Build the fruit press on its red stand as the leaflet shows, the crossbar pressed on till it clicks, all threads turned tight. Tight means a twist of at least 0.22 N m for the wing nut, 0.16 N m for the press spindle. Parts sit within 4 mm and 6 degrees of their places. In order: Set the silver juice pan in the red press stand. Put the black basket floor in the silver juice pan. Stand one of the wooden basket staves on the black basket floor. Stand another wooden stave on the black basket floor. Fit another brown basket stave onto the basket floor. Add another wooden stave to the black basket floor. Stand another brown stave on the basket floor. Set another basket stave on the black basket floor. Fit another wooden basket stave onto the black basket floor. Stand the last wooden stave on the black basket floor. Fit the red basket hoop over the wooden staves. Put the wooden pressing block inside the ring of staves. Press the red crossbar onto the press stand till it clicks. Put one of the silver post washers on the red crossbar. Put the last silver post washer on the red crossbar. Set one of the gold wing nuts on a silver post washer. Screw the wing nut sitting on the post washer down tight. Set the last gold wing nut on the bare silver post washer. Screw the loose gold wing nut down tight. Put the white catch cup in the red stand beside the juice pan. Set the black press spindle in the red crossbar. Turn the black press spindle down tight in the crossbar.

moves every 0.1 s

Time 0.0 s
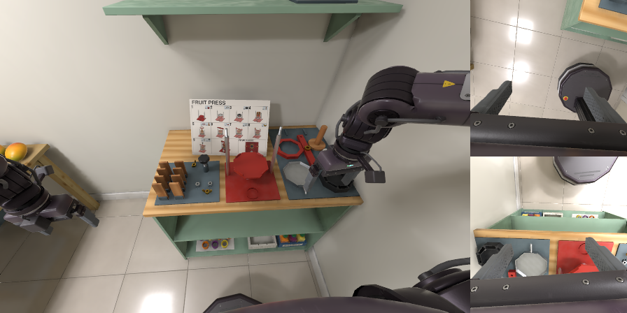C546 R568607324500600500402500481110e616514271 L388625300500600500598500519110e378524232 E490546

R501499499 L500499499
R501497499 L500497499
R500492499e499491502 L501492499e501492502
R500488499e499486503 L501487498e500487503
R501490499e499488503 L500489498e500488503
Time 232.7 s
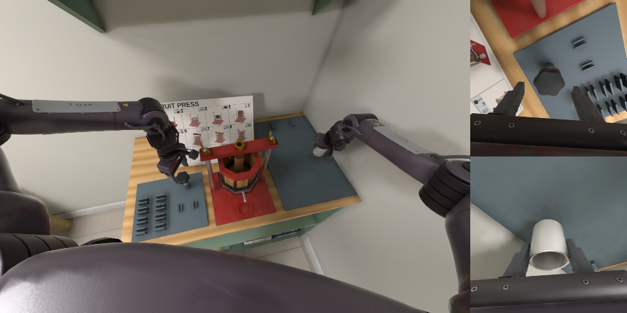C554 R601662378511591541404500526053e605570280 L449650336500600500470500405072e395545299 E511554

R470482462500494500500
R464493456500493500500
R462501453500493500500e517500479
R461504453500493500500e513499483
R461504453500493500500
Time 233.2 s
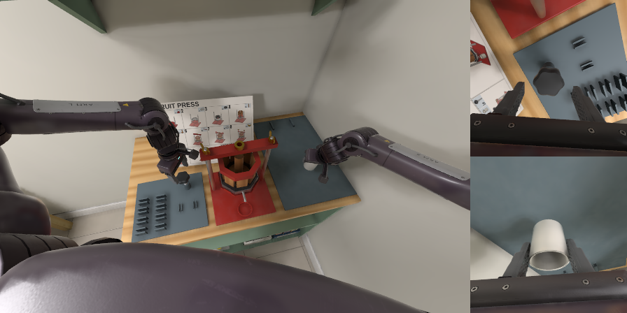C554 R582659355507590542401501514053e618568267 L449650337500600500470500405072e395545300 E511554

R461504453500493501500
R461504454499494501500
R461504454499494500500
R459504456500493500500e498506499
R455504459500493500500e494507506
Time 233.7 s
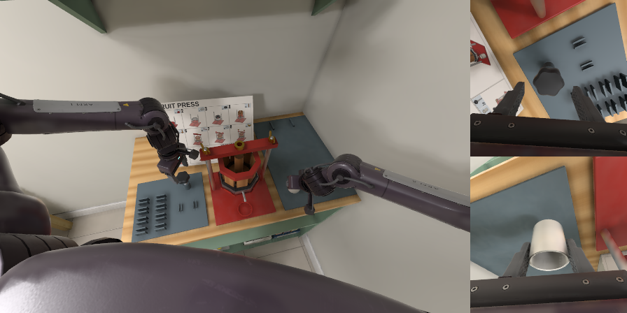C554 R561661329501591542400500502053e621571261 L449650337500600500470500405072e395545300 E511554

R451502465500493500500e487512513
R447502471500493500500e480516520
R446502475500493500500e474519524
R445503475500493500500e469521524
R450506469500493500500e470521519
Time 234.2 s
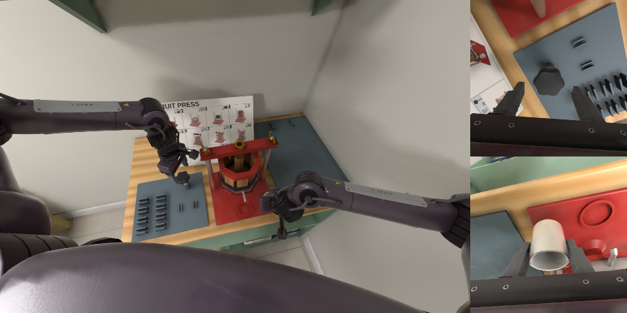C554 R532663313495591542401500488053e609580271 L449651337500600500470500405072e396545300 E511554

R458510461500494501500e474521510
R466511473500494501500e478517508
R472509499500494500500e477509512
R480506515500496500500e481503512
R490501517e490499508
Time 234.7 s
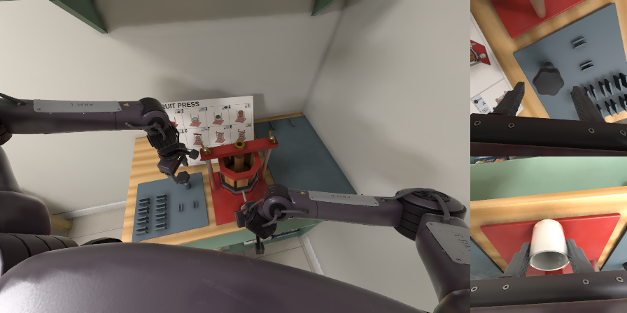C554 R514668307491591541402500478053e597588278 L449650337500600500470500405072e396545300 E511554

R496499513e495498505
R499499511e496497504
R499499507
R500498503
hold
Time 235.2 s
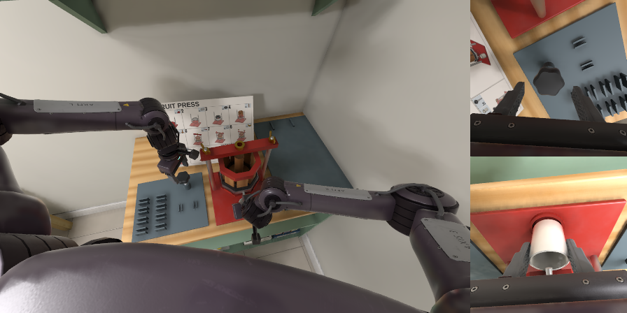C554 R512668312491591541402500478053e595587279 L449651337500600500470500405072e396545300 E511554

hold
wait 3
R501500499
R501500500
hold
R501499499
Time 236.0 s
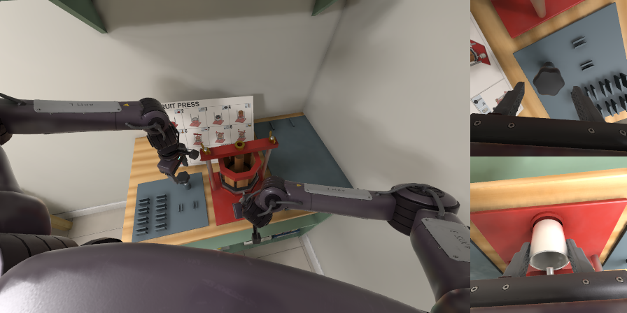C554 R512668312491591541402500478053e595587279 L449651337500600500470500405072e396545300 E511554

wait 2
R500499499
hold
R500502499500500499500
R500505499
R501505499
R501504499
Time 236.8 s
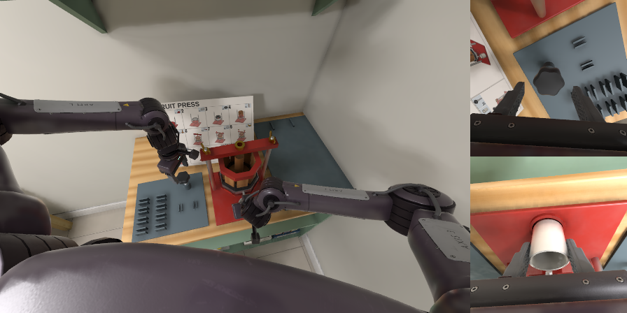C554 R512670312491591541402501478053e594588279 L449651337500600500470500405072e396545300 E511554

hold
hold
R501500499500500501515
hold
hold
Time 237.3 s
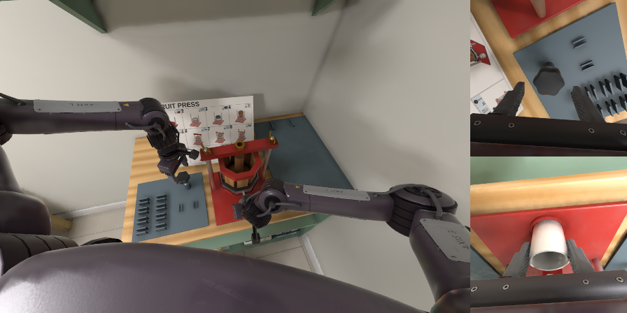C554 R512671313491591541402500478053e595588279 L449651337500600500470500405072e396545300 E511554

hold
hold
hold
R502484492 L501505498
R505469484500500500472 L501512498
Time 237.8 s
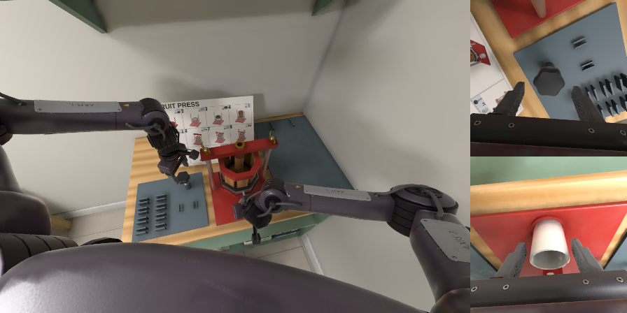C554 R513668311491591541402500478068e595588278 L450652337500600500470500405072e396546300 E511554

R516465480498500499500e510495497 L500516498
R529468479495500498500e517488496 L500516499
R543478481493500498500e530484485 L501513499
R553489483492500498500e539481474 L501509499
R557495484491500498500e542479467 L501504498
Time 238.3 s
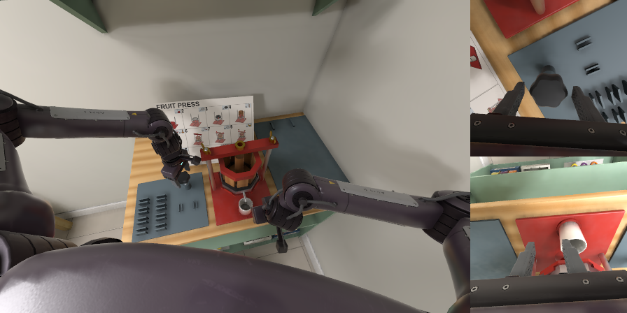C554 R530655301493594533403500478040e609581271 L449660337500600500470500405072e398549302 E511554

R557497484491500498500e539478463
R557497485491500498500e534477461
R556497486491500498500e529477460
R556498486491500498500e524476461
R556498486491500498500
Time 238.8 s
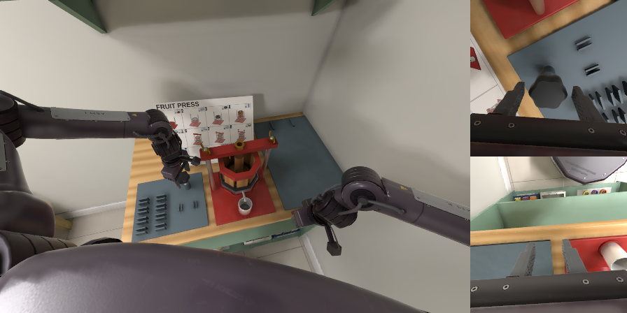C554 R561653294496599516403500477040e627568249 L449660337500600500470500405072e398549302 E511554

R557498486491500498500
R555497486491500498500
R548497487493500498500
R537498490494500498500 L500500499500499500471
R521499494
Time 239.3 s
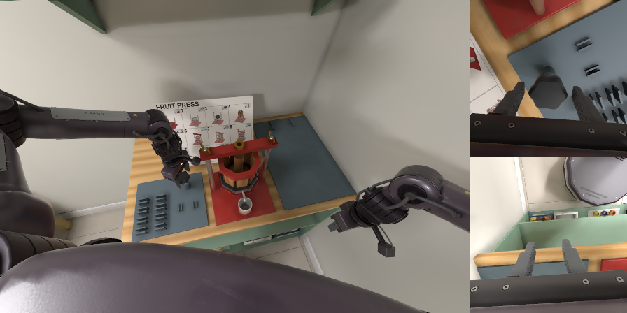C554 R588652288499600501403500477040e632560233 L449660337500600500471500404072e397549303 E511554

hold
L499499500
hold
hold
hold
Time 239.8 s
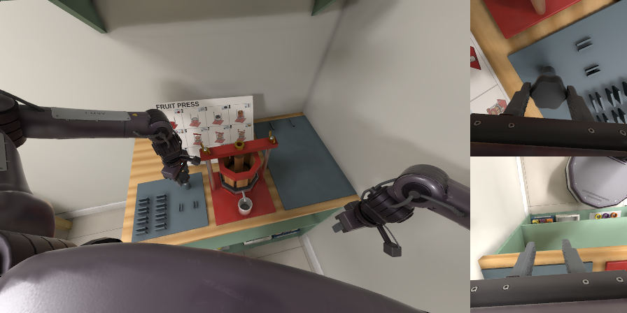C554 R590652287500600500403500477040e633559232 L449660337500600500471500404053e398549302 E511554

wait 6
R499500499
hold
hold
hold
L500482499
L501463499
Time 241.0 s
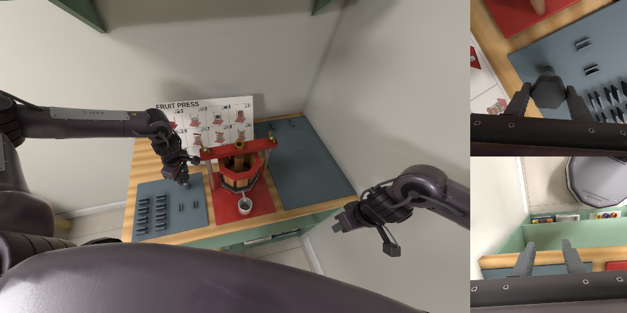C554 R590652287500600500403500477040e633559232 L449657337500600500471500404053e397548301 E511554

L505449502501495500500
R500499499 L509443504500488500500e502478499
L516441508500484500500
L521442511500483500500e516471509
L523444512499482500500e523461510
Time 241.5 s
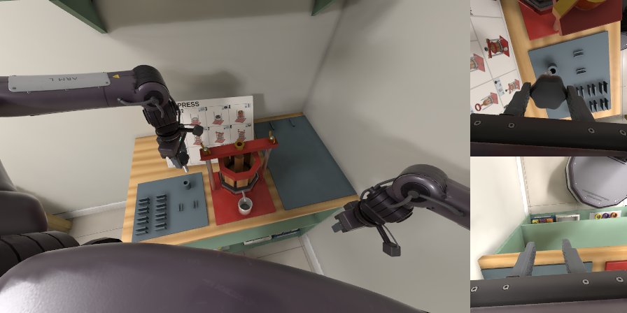C554 R590652288500600500403500477040e633559232 L456627341500600501492501400053e397536301 E511554

L524444513500481500500e526457508
L524444512500481500500e529457505
L524444511500482500500e531458502
L527446509500482500500e534460499
L532450507500482500500e538461498
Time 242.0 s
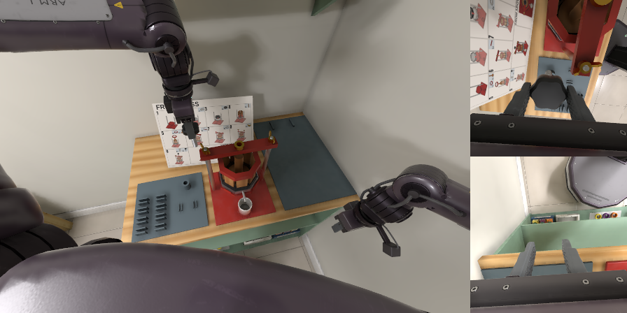C554 R590652287500600500403500477040e633559232 L470597347500600500528500404053e412513302 E511554

L540458501500482500500e542466498
L548467494500482500500e544472498
L553482487500482500500e543483502
L554494482500482500500e539495507
L545506483500484499500e531504511
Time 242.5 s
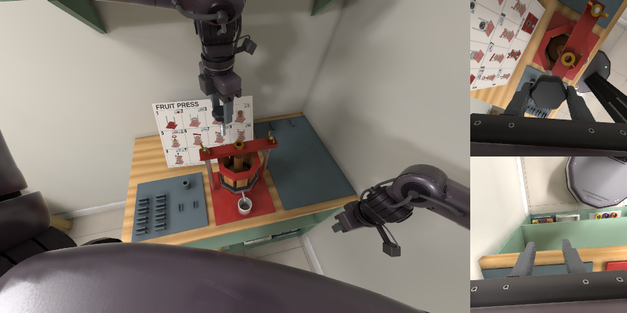C554 R590652287500600500403500477040e632559232 L496583344499600500559500419053e434500302 E511554

L532512487500488499500
L516509492500493499500
L503503497
hold
hold
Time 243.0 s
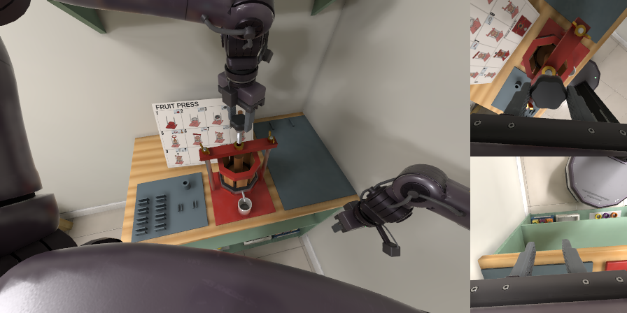C554 R590652287500600500403500477040e632559232 L505587340500600500568500427053e440502305 E511554

hold
hold
hold
hold
hold
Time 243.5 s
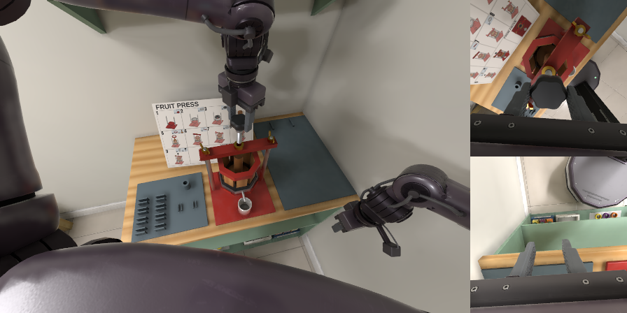C554 R590652287500600500403500477040e632559232 L505587340500600500568500427053e440502305 E511554

L497500498
L496501498501500499500
L497502498
L498503498
L499504498
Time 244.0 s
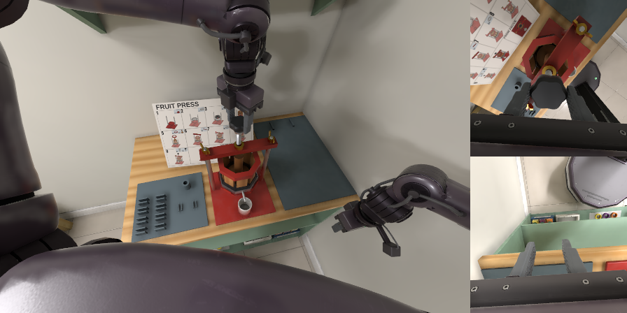C554 R590652287500600500403500477040e632559232 L505588340501600501568500427053e438503305 E511554

L499505499
L498504499
L498504499
L498503499
hold
